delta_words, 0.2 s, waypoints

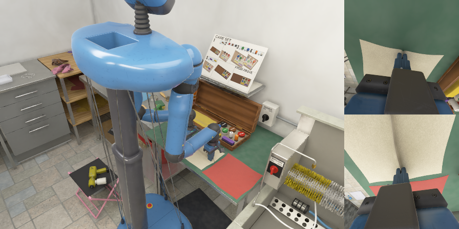R 236 1076 1122, 1 100 0, 75 0 66, 2. L 109 1076 1274, 0 100 0, 75 0 66, 3. Base. Camera 1949, 0 56 83, 100 0 0

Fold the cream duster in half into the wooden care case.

R right 0 tipaway 0 close 2 L down 1 tipaway 0 open 3 B500500500
